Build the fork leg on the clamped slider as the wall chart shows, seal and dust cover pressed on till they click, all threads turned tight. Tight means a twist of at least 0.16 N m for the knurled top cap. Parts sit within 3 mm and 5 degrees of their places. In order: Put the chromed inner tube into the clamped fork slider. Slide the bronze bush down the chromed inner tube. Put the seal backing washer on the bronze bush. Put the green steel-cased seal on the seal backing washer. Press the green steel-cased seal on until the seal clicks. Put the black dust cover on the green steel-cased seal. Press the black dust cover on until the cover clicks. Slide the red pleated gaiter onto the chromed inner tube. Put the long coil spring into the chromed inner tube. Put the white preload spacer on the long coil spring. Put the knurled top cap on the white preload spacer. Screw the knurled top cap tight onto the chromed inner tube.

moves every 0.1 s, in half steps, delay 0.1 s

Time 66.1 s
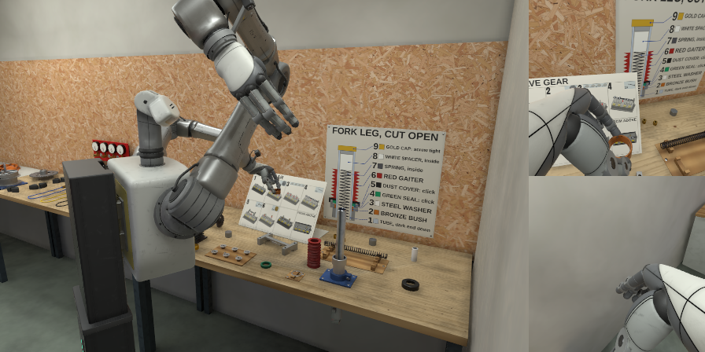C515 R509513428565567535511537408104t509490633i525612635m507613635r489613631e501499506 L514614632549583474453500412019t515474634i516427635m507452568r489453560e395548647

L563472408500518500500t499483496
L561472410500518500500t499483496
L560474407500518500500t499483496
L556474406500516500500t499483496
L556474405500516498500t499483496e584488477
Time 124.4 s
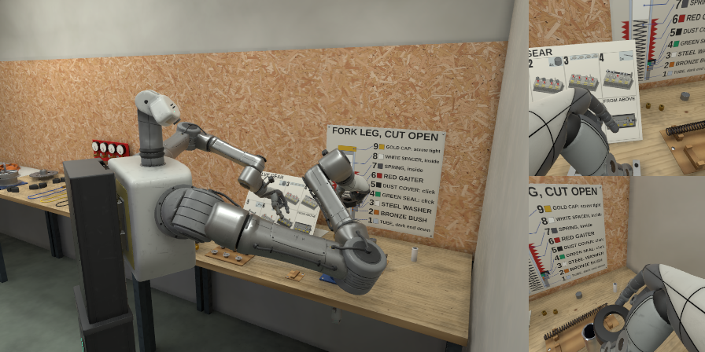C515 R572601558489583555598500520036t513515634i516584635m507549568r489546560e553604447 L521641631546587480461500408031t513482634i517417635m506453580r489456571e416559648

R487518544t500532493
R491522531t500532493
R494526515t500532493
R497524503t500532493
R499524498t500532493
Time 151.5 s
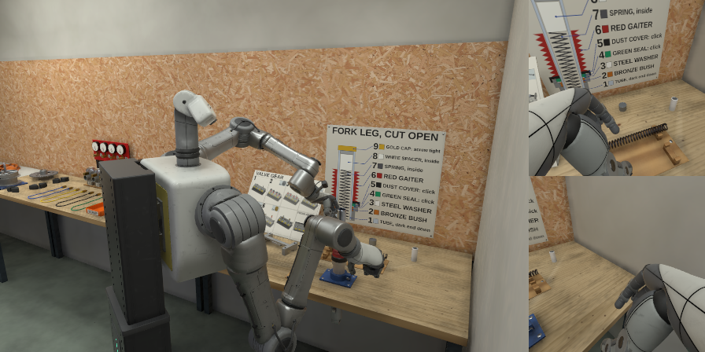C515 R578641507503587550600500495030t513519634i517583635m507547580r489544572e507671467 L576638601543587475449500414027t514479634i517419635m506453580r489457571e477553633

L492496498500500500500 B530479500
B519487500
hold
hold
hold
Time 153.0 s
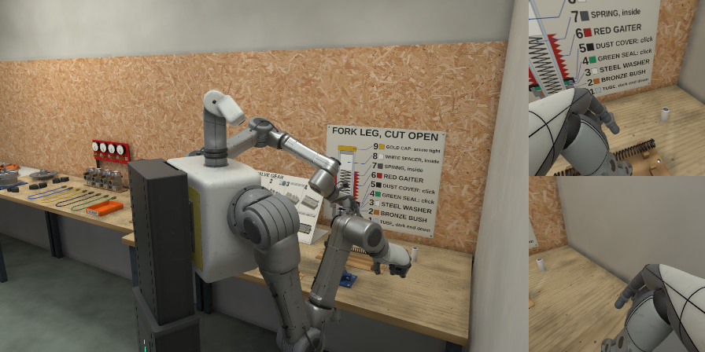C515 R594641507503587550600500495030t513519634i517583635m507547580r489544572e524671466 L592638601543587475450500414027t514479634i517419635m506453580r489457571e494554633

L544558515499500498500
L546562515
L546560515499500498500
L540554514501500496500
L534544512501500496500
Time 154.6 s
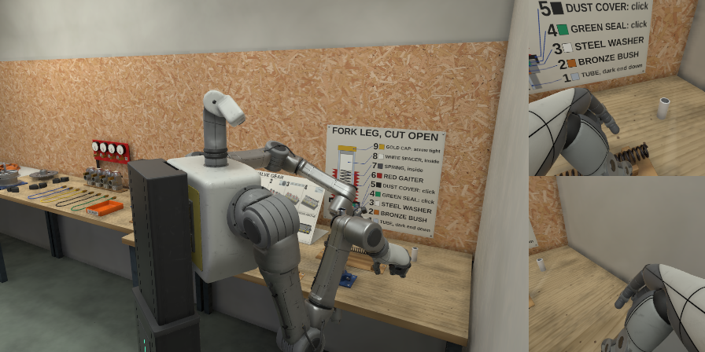C515 R594641507503587550600500495030t513519634i517583635m507547580r489544572e524671466 L614666605545585473449500414027t514479634i517419635m506453580r489457571e510577623

L528538480
L515530489e521524472
L505514495e514516483
Le506508493
hold
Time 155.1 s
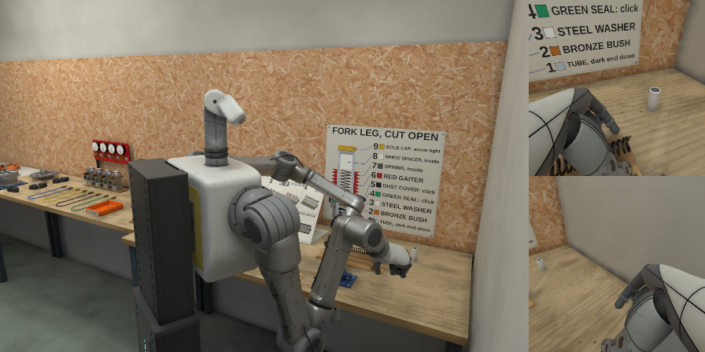C515 R594641507503587550600500495030t513519634i517583635m507547580r489544572e523671466 L621675601545585474449500414027t514479634i517419635m506453580r489457571e516584615

L498498500
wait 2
Lt500497500i499502500
Lt501496500i500503500
Lt501496500i500504500
Lt501497500i500504500
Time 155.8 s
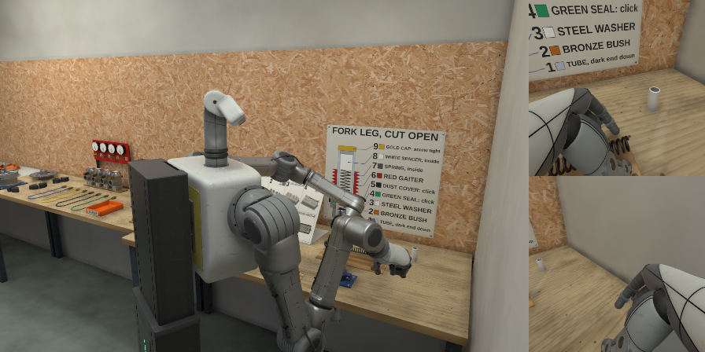C515 R594641507503587550600500495030t513519634i517583635m507547580r489544572e524671466 L621675601545585474449500414023t514476634i516421635m506453580r489457571e516585615

Lt501497500
Li499504500
Lt501497500i500504500
Li500504500
Lt500497500i500504500
Lt501497500i500504500
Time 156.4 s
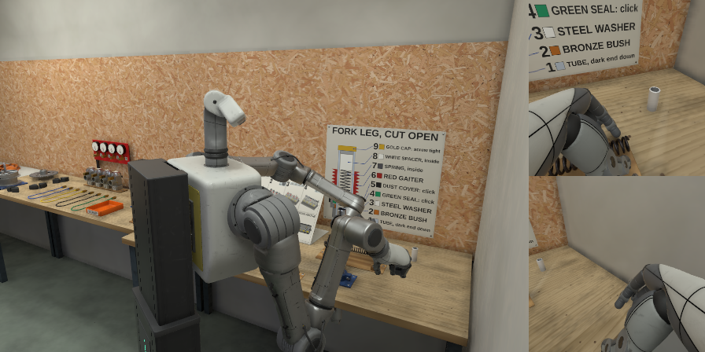C515 R594641507503587550600500495030t513519634i517583635m507547580r489544572e524671466 L621675601545585474449500414016t515472634i517426635m506453580r489457571e516585615

Li500504500
Lt501497500i500504500
Li500504500
Lt500497501i500505500
Lt500501500i500501499
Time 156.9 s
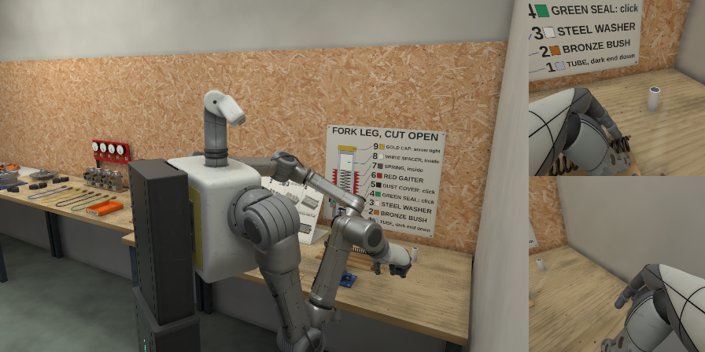C515 R594641507503587550600500495030t513519634i517583635m507547580r489544572e524671466 L621675601545585474449500414010t515468634i517431636m506453580r489457571e516585615

Lt501486496i502515495m500500499r500500499
Lt503470488i505529487m501500497r500500497
Lt505460481i507537481
Lt505461482m500500497r500500497
Lt505461482i507537481m500500497r500500497
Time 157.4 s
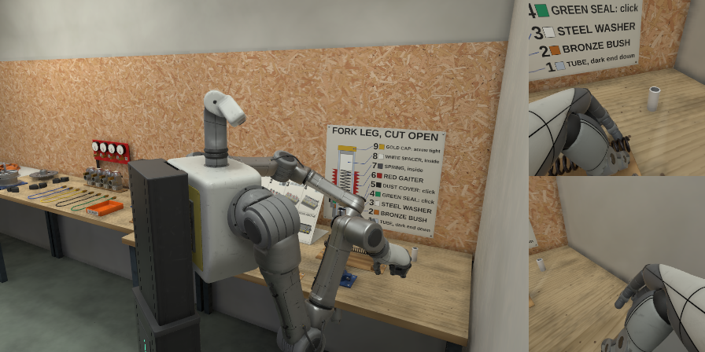C515 R594641507503587550600500495030t513519634i517583635m507547580r489544572e524671466 L621675601545585474450500414007t516466634i518434635m507453577r489457569e516585615

Lt505462482m500500497r500500497
Lt504462481i507537480m500500497r500499497
Lt505462482m500500497r500499497
Lt505463482m500500497r500499497
Lt504463482m500500497r500499497
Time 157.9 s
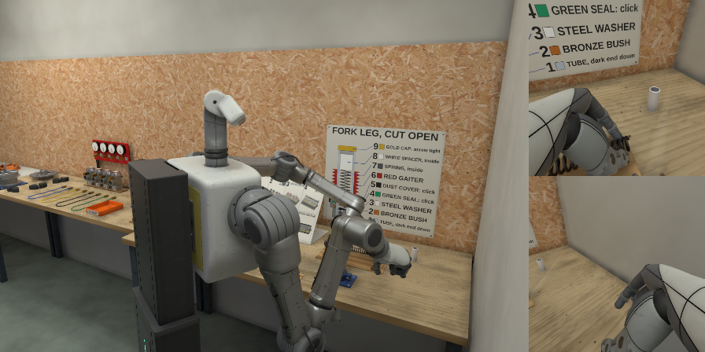C515 R594641507503587550600500495030t513519634i517583635m507547580r489544572e524671466 L621675601545585474450500414006t516465633i517434635m507453573r489456564e516585615

L496486499501500502500t504462482m500500497
L496468501504500507500t504463482i507538480m500499497r500499498
L493444502507500512500t504463482r500498499
L489424503508500516500t504463482r500499499
L482410506510502519500t504463482
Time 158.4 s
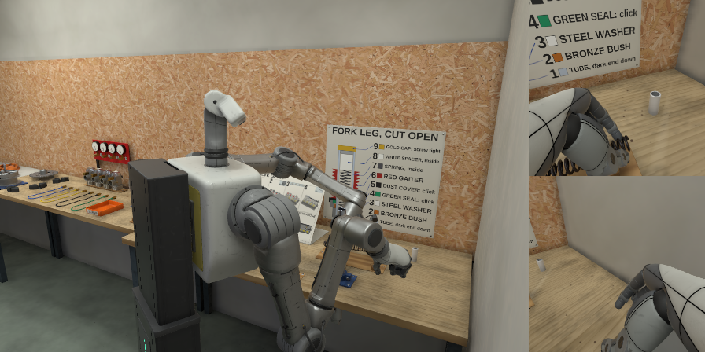C515 R594641507503587550600500495030t513519634i517583635m507547580r489544572e524671466 L620669601541588477450500413007t516466633i517434635m507452568r489454560e517579616

L477406511511502521500t504463482
L470408515513500524500t504463482
L462414520513500524500t504463482
L455418524511502521500t504463482
L450422527511502521500t504463482
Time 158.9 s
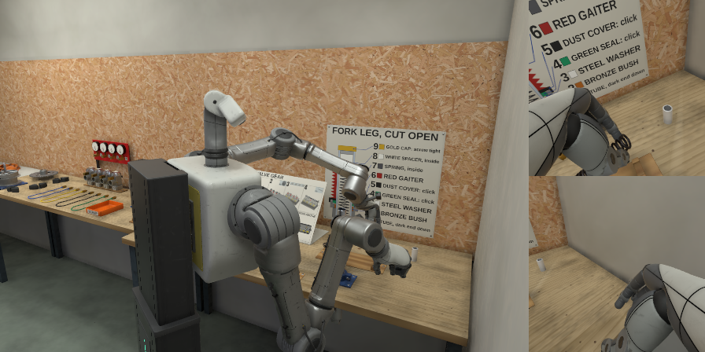C515 R594641507503587550600500495030t513519634i517583635m507547580r489544572e523671466 L613647605524596487450501413007t516465633i517434635m507452568r489453560e514560617

L443428529511500521500t504463482
L439434532511500521500t504463482
L436440536511500521500t504463482
L433444537511500521500t504463482
L431452537511500521500t504463482
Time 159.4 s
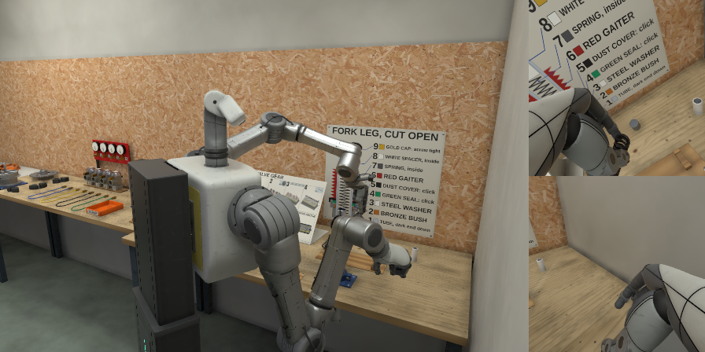C515 R594641507503587550600500495030t513519634i517583635m507547580r489544572e524671466 L598629614507600497449501414006t516465633i517434635m507452568r489453560e505545622

L431462537509500521500t504463482
L436470534510500519500t504463482e471472509
L445478530508500516500t504463482e478480507
L459486523505500512500t504463482e485486504
L471490516504500509500t504463482
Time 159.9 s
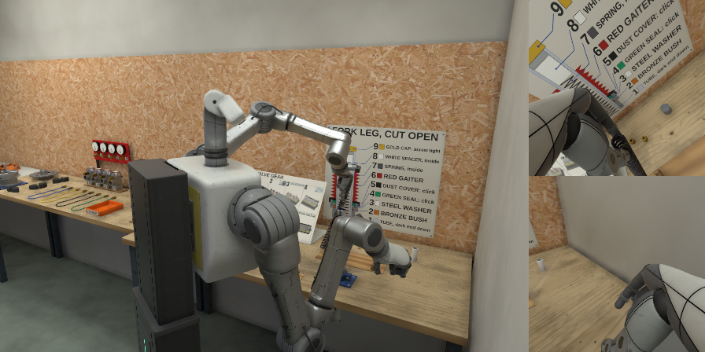C515 R594641507503587550600500495030t513519634i517583635m507547580r489544572e523671466 L581620624491599506449500414006t516465633i517434635m507452568r489453560e495536625

L482492508t504463482
L492490500t504463482
L497484495t504463482
L498474491t504463482
L495460486t504463482
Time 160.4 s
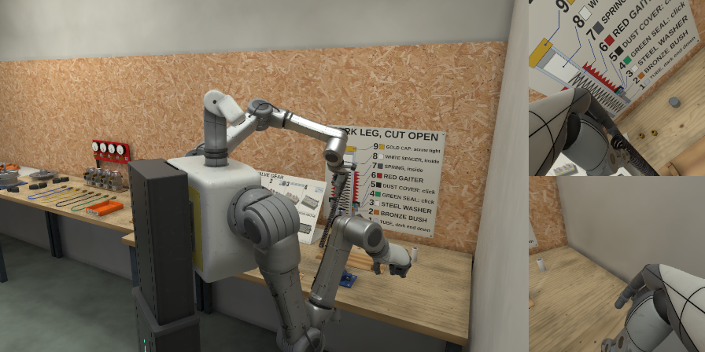C515 R594641507503587550600500495030t513519634i517583635m507547580r489544572e523671466 L577618626487599507449500414006t516465633i517434635m507452568r489453560e493534626

L495444480500498498500t504463482
L493430471499500496500t504463482
L491422461499500496500t504463482
L491414453497500495500t504463482
L489408444498500493500t504463482
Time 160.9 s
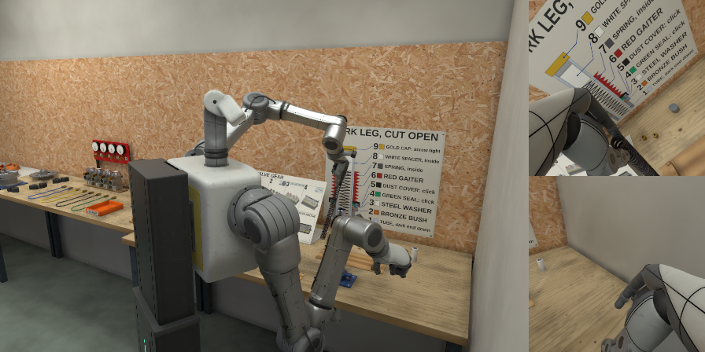C515 R594641507503587550600500495030t513519634i517583635m507547580r489544572e523671466 L576603620490599507449501414006t516465633i517434635m507452568r489453560e489527624

L488404438498500493500t504463482
L487404435496500493500t504463482
L487406433496500491500t504463482e486456474
L487408433496500491500t504463482e487456470
L488410431496500491500t504463482
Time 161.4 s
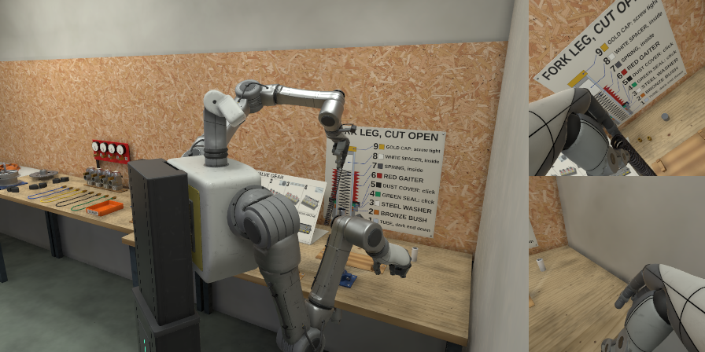C515 R594641507503587550600500495030t513519634i517583635m507547580r489544572e523671466 L573579604498600504450502414006t516465633i517434635m507452568r489453560e484515619

L485410433496500493500t504463482
L487412433498500493500t504463482
L486418437498500493500t504463482
L487428441498500493500t504463482
L488440448496500493500t504463482
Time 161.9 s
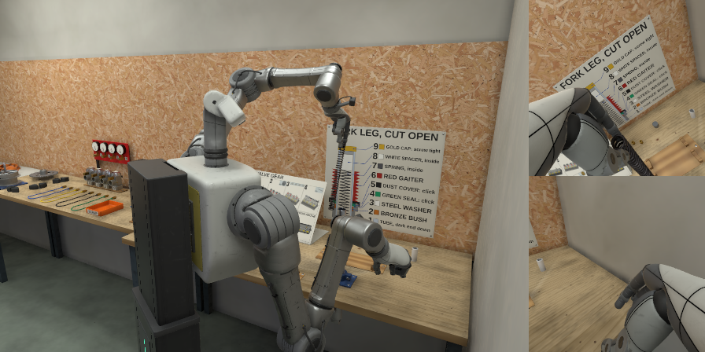C515 R594641507503587550600500495030t513519634i517583635m507547580r489544572e524671466 L570556587505600501450504414006t516465633i517434635m507452568r489453560e481505611

L492452457498500493500t504463482
L493464468499500496500t504463482
L493476478499500498500t504463482
L495484486t504463482
L496490493t504463482
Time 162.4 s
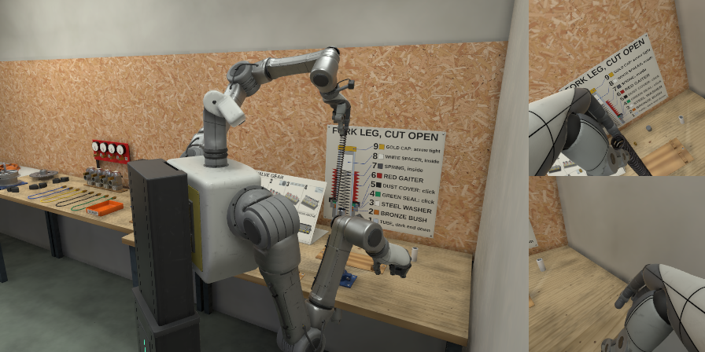C515 R594641507503587550600500495030t513519634i517583635m507547580r489544572e524671466 L569545576510599499450504413006t516465633i517434635m507452568r489453560e480500606

L497494495t504463482
Lt504463482
L499498498500500498500t504463482
Lt504463482
L496498499t504463482
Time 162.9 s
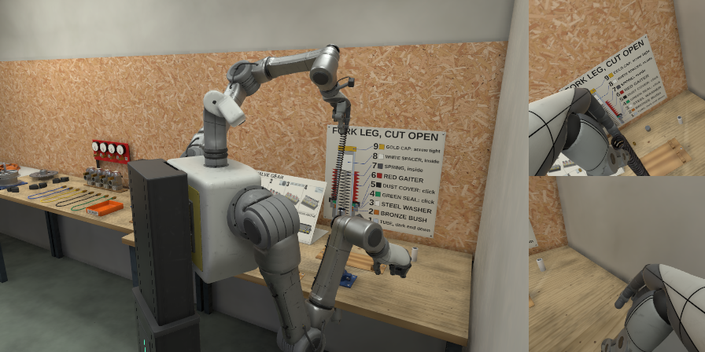C515 R594641507503587550600500495030t513519634i517583635m507547580r489544572e524671466 L569544575511599499450504413006t516465633i517434635m507452568r489453560e480500605

Lt504463482
L496500499t504463482e500498498
L498506500t504463482e500498498
L498508500t504463482
L498510500t504463482
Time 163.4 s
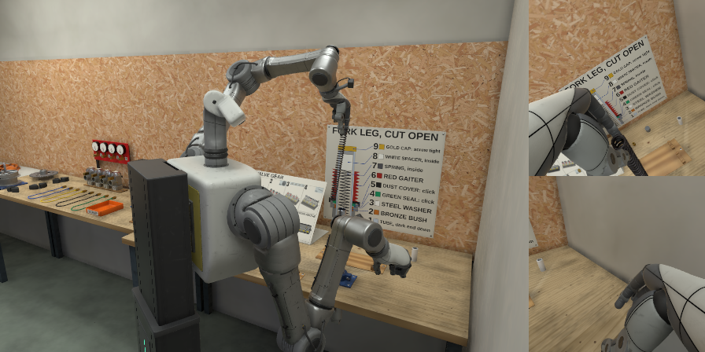C515 R594641507503587550600500495030t513519634i517583635m507547580r489544572e524671466 L569544575511599499450505414006t516465633i517434635m507452568r489453560e479499605

L496508499t504463482
Lt504463482
Lt504463482
Lt504463482
Lt504463482
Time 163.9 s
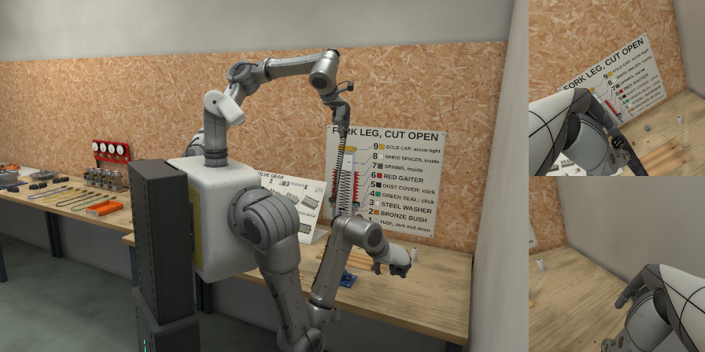C515 R594641507503587550600500495030t513519634i517583635m507547580r489544572e524671466 L568546576511599499450504414006t516465633i517434635m507452568r489453560e480500606

L499498498t504463482
L501498496t504463482
L501498494t504463482
L503498488t504463482
L506500483t504463482
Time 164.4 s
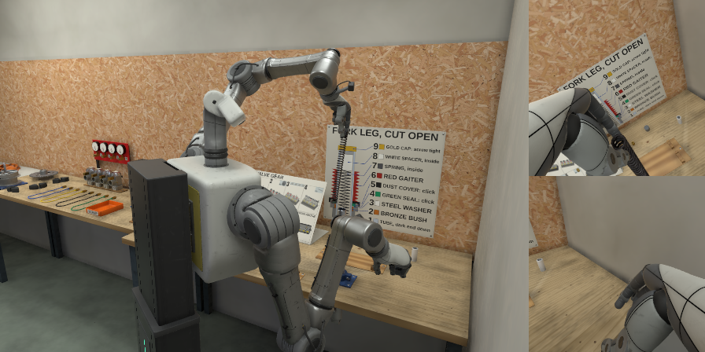C515 R594641507503587550600500495030t513519634i517583635m507547580r489544572e524671466 L569546575511599499450504413006t516465633i517434635m507452568r489453560e480500605

L510500478t504463482
L512500476t504463482
L512500474t504463482
L510500476t504463482
L509500480t504463482
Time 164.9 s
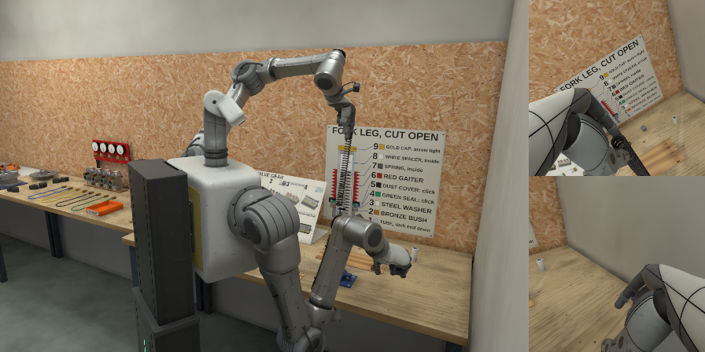C515 R594641507503587550600500495030t513519634i517583635m507547580r489544572e524671466 L572547570511599499450504413006t516465633i517434635m507452568r489453560e485499601

L506500485t504463482
L502500490t504463482
Lt504463482
L499498498t504463482
L498500500t504463482
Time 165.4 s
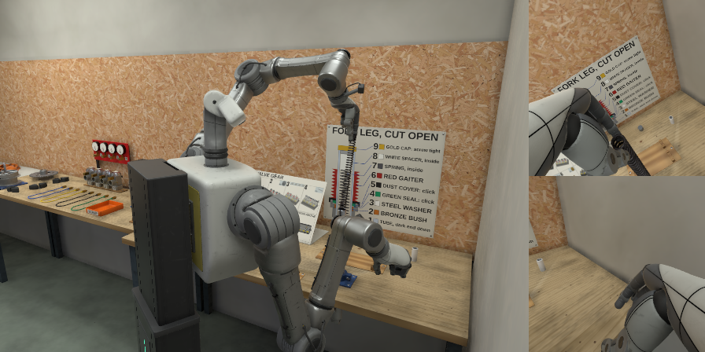C515 R594641507503587550600500495030t513519634i517583635m507547580r489544572e524671466 L574548566511599499450504413006t516465633i517434635m507452568r489453560e487499599

L496508499t504463482
L496514499t504463482
L498516500t504463482
L498510500t504463482
L496504499t504463482
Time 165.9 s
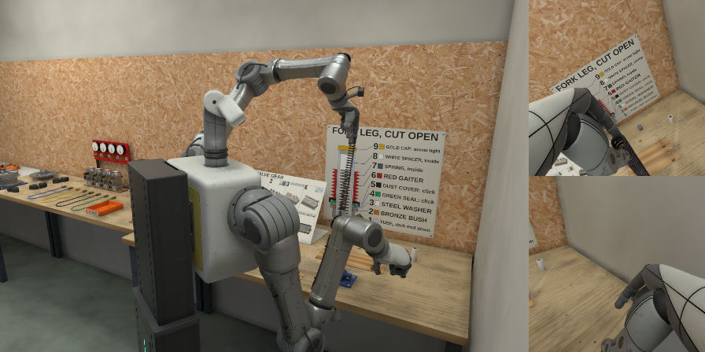C515 R594641507503587550600500495030t513519634i517583635m507547580r489544572e524671466 L574551566511599499450504413006t516465633i517434635m507452568r489453560e488500599

Lt504463482
Lt504463482
Lt504463482
L495508503t504463482
L488526507t504463482
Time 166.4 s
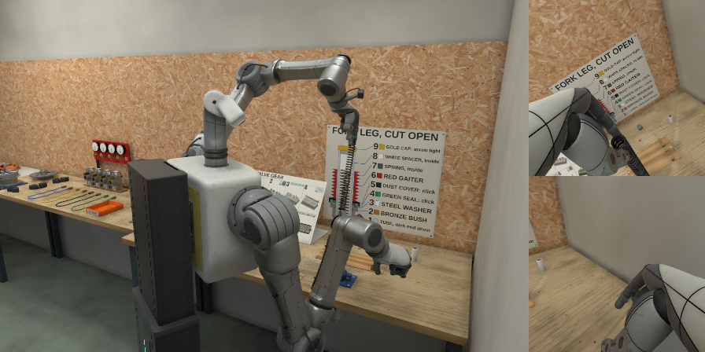C515 R594641507503587550600500495030t513519634i517583635m507547580r489544572e524671466 L574551566511599499450504413006t516465633i517434635m507452568r489453560e488500600

L481548512t504463482
L478566513t504463482
L481580512t504463482e505520522
L487582509t504463482e510522517
L490580506t504463482e517524514
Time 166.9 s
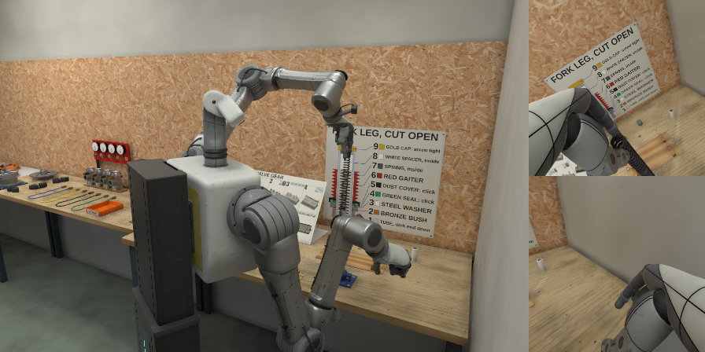C515 R594641507503587550600500495030t513519634i517583635m507547580r489544572e524671466 L571565569512599499450505414006t516465633i517433635m507452568r489453560e488504605

L491578502t504463482e524526512
L494578499t504463482e529528507
L496580499t504463482e532530506
L498580500t504463482e534532504
L498578500t504463482e534534502
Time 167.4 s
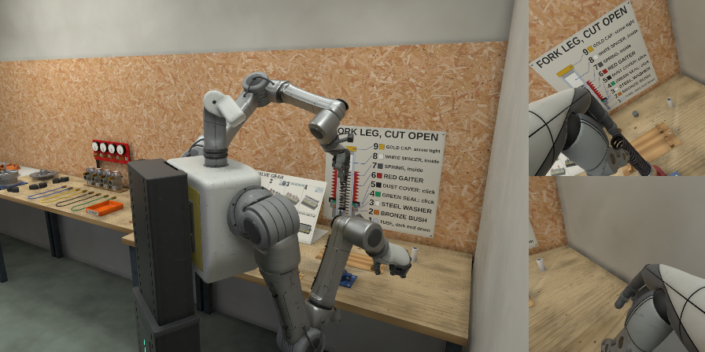C515 R594641507503587550600500495030t513519634i517583635m507547580r489544572e524671466 L569588570511599499450504414006t516465633i517434635m507452568r489453560e494510607

L498572500t504463482e533534502
L498564500t503463482e531532501
L496552499t503463482e525526500
L496538499t504463482
L498522500t503463482
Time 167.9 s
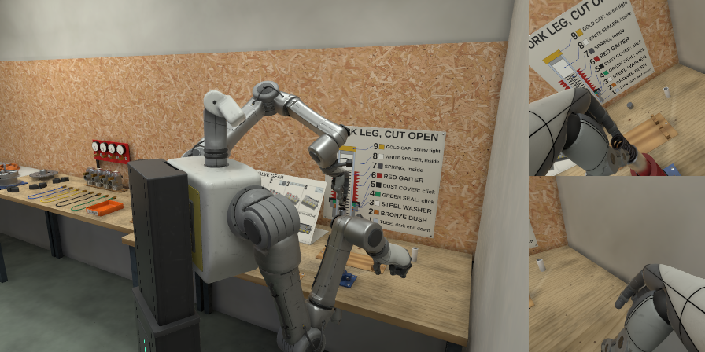C515 R594641507503587550600500495030t513519634i517583635m507547580r489544572e524671466 L570606570511599498450504414006t516465633i517434635m507452568r489453560e502518607

L498508500t503463482
Lt503463482
Lt503463482
Lt503463482
Lt501480493i503521492
Lt500499500i500501500
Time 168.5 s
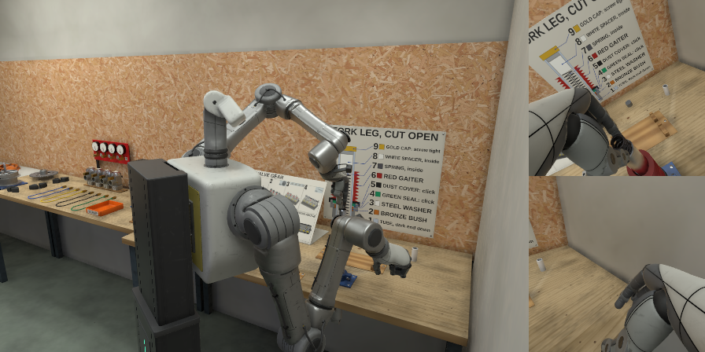C515 R594641507503587550600500495030t513519634i517583635m507547580r489544572e524671466 L570610570511599499450504414006t516465633i517434635m507452568r489453560e503520607

Lt500501500i500499500
hold
Lt500500499i500500499
Lt500501500i500499500m500500501r500501501
Lt499505500i500494500m500500504r500502505
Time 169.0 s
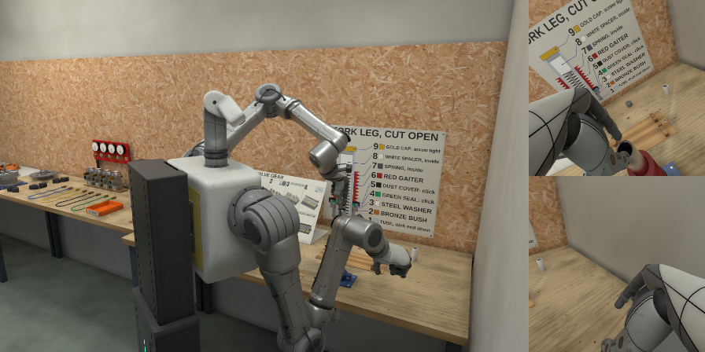C515 R594641507503587550600500495030t513519634i517583635m507547580r489544572e524671466 L570610570511599499450504414009t516467633i517432635m507452568r489453560e503520607

Lt499508501i500491501m500501505r500501506
Li500494500m500501508r500501506
Li499497500m500501508r500501506
Lr500501505
hold
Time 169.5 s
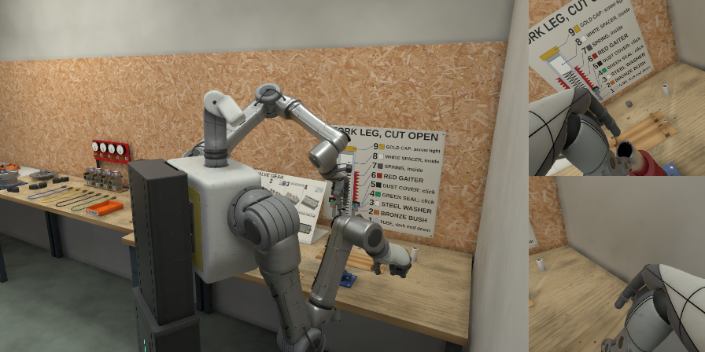C515 R594641507503587550600500495030t513519634i517583635m507547580r489544572e524671466 L570610570511599499450504414020t514475634i517424635m507453577r489456568e503520607

hold
Lm499500501
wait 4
R515480508t501503500i500498500e543490486 L498478500
R535462519500498500500t501504500i500496500e588478470 L498456500
R550444531500496500500e622462466 L498438500
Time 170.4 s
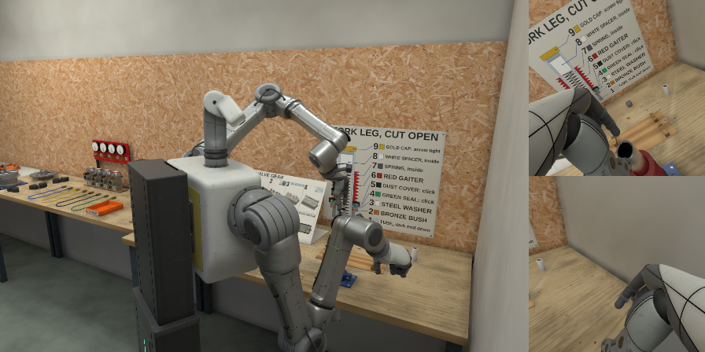C515 R595639507503587550600500495029t514519634i517583635m507547580r489544572e527670465 L569608570511599499450504414021t514475634i516423635m506453580r489456571e503519607

R558436541500496500500t500503500i500497500r500500499e633448469 L498432500
R556436559500494500500t501513498i501488498m500500497r500500497e617442493 L498432500
R545446577502492500500t500499500i500501500m500500501r500499500e586446529 L496440499
R528462595502490499500t500506499i500493499m500500499r500500499 L496452501
R513478606500488498500t499494501i499505501m500500502r500500502 L496466501
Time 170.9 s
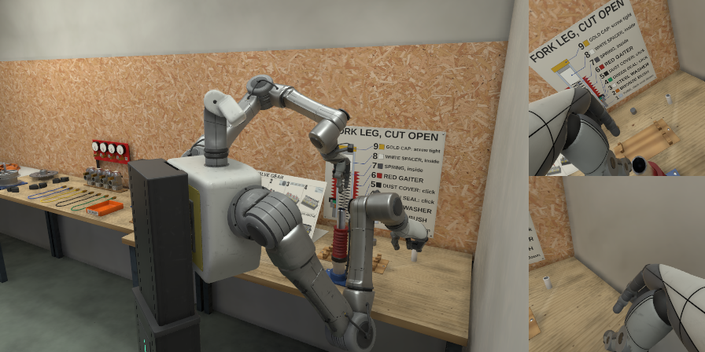C515 R610625520499587550600501500015t515529633i517573634m507547578r489543570e557657462 L570592569511599499450505414021t514475634i516423635m506453580r489456571e496512607

R500490611500486498500t499496501e531470534 L496480501
R491494607502484499500r500500501e528472527 L498492500
R486490591502484499500e518476535
R484482576502486499500e519474531
R490480559502490500500e530468513
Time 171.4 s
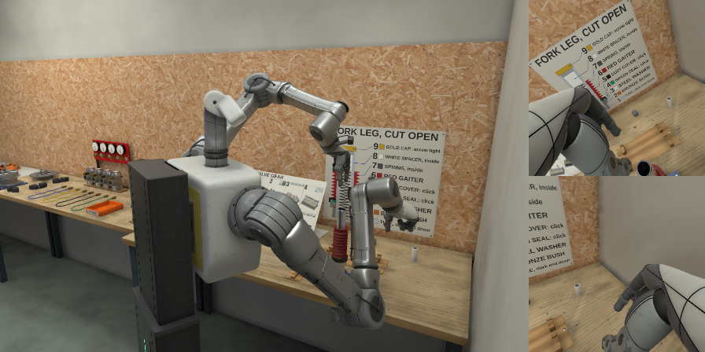C515 R611622547494587549599500512023t514523634i516578635m507547580r489543571e565649474 L570587570511599499450504414021t514475634i516423635m506453580r489456571e494510607

R498482541502494500500e527474509
R501488521
hold
hold
hold
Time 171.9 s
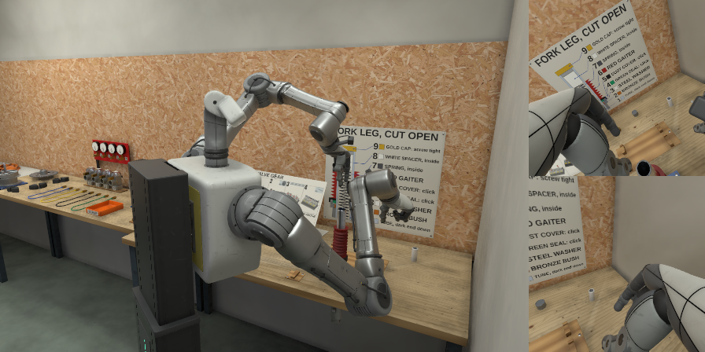C515 R610618557491587549599500517023t514523634i516578635m507547580r489543571e570644476 L570587570511599499450504414021t514475634i516423635m506453580r489456571e494510607

B500501503
R498498501500498500500 B499503513
B498507528
B497511543
B496514555
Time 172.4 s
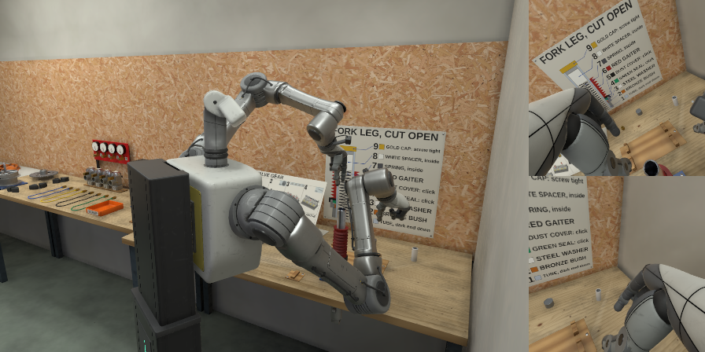C515 R607619564489586549598501522023t514523634i516578635m507547580r489543571e569644482 L566587574511599499454505412021t514475634i516423635m506453580r489456571e488510609

B495516564
R496498499 B494518570
B494518574
B494518574
B495517570
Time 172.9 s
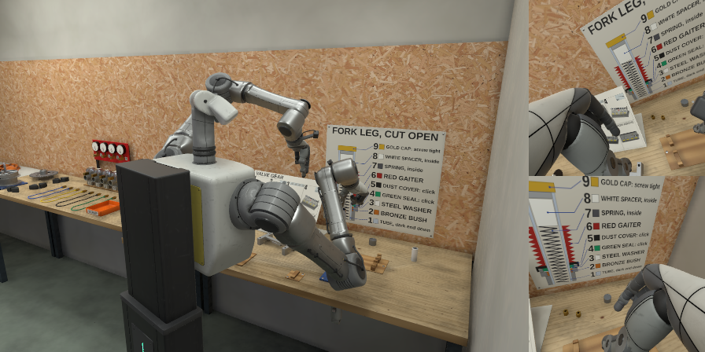C515 R577618603478587545590500544023t514523634i516578635m507547580r489543571e561644514 L535587604511599502476504403021t514475634i516423635m506453580r489456571e452510619

B495516564
B496514555
B497511542
B498507528
B499503514
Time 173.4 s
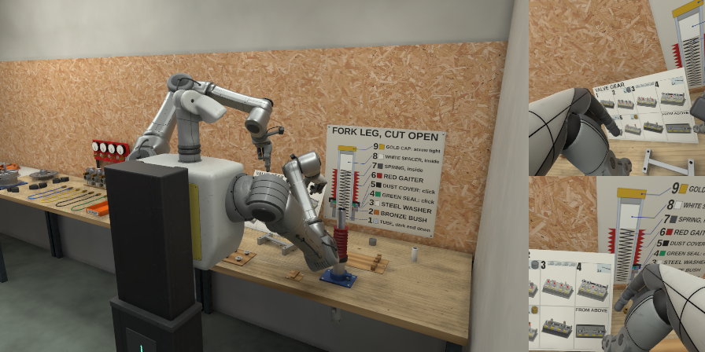C515 R543618632469587539578500563023t514523634i516578635m507547580r489543571e547644542 L501587624511599504497504400021t514475634i516423635m506453580r489456571e417510620

hold
hold
hold
hold
hold
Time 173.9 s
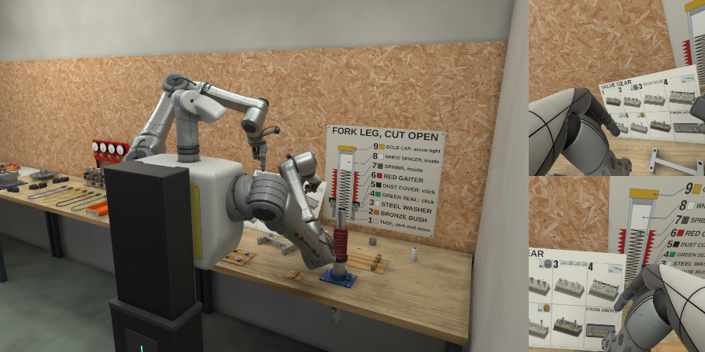C515 R540619635467587538576500565023t514523634i516578635m507547580r489543571e545644545 L499587626510599504500504400021t514475634i516423635m506453580r489456571e414510620

R507480481495506497500
R517464463491512494500
R523456454490514491500e547458509
R527454455488514489500e621414478
R535456451486514490500e665372449
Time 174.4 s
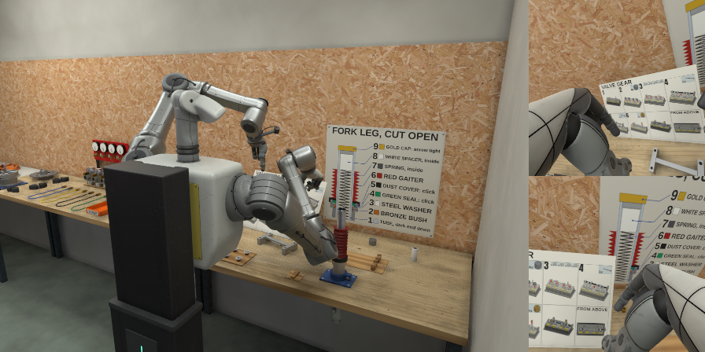C515 R543613629473589536581500559023t514523634i516578635m507547580r489543571e549640546 L498587626510599504500504400021t514475634i516423635m506453580r489456571e414510620

R552458439487518493500e654360433
R568456430489518495500e624372423
R579460431490518498500e597390414
R584470434490518498500e581396402
R588484435491518496500e567398393
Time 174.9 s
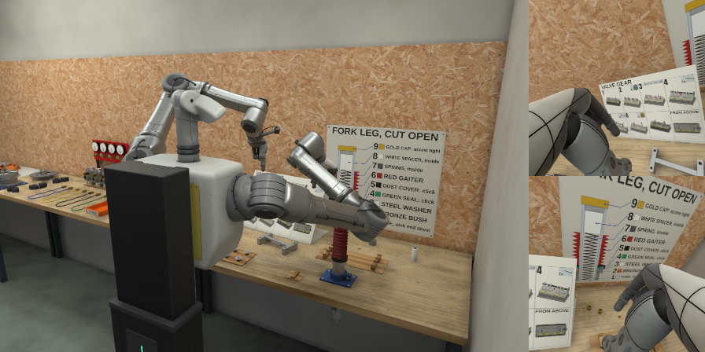C515 R558603613485594530589500546023t514523634i516578635m507547580r489543571e584608528 L498587625510599504500504400021t514475634i516423635m506453580r489456571e414510620

R590494435493518496500e552404387
R589502437496518499500e537412383
R587512437500516500500e523430380
R585520436502516500500e511460385
R583530436504516501500
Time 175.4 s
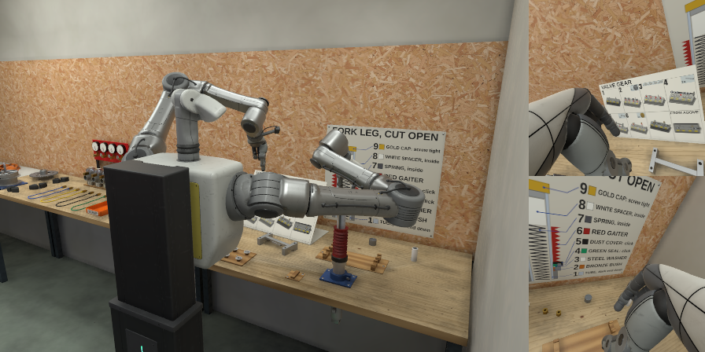C515 R582602596491596528595500531023t514523634i516578635m507547580r489543571e597584497 L499587626510599504500505400021t514475634i516423635m506453580r489456571e414509620

R583538440504518499500
R579550445506518499500e492510424
R571564453508518500500e489524434
R563576462512518501500
R561582476514518501500
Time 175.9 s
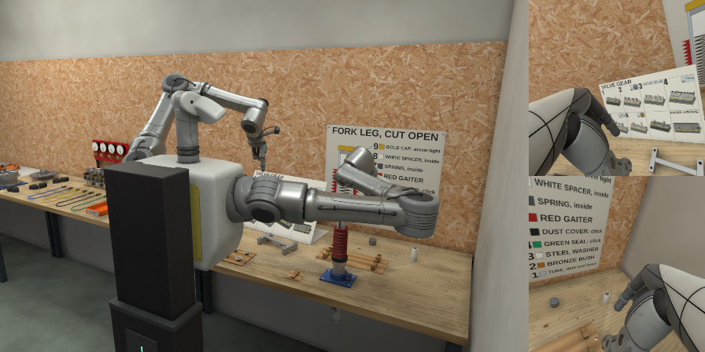C515 R604615582495594534599500516023t514523634i516578635m507547580r489543571e595583473 L498587625510599504500504400021t514475634i516423635m506453580r489456571e413511620

R564584491515518499500
R572576507513516499500
R580568519511514498500
R584560529509514498500
R585554533509514498500e497550547
